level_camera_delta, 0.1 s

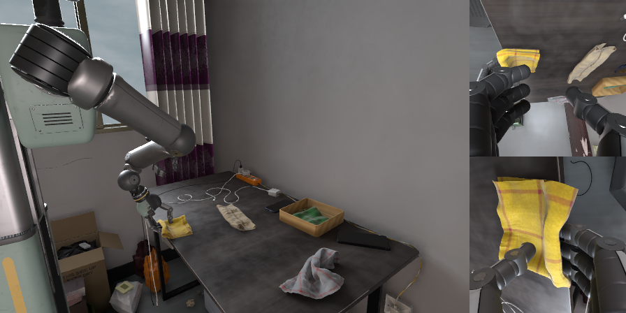R -298 491 935, 40 88 23, -77 47 -43, 20, tips 0 -23 145, 23 15 147, 0 15 147, -23 16 147. L -324 332 1155, 43 78 -46, 83 -14 53, 40, tips 0 30 145, 23 -28 146, 0 -28 147, -23 -27 147. Base. Camera 1255, -1 23 97, 100 4 0

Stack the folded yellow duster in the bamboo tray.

R498501499500500500489t500506500i500494500m500494500r500495500 L500500500500500500501t500500500i500500500m500500500r500500500 B500500500
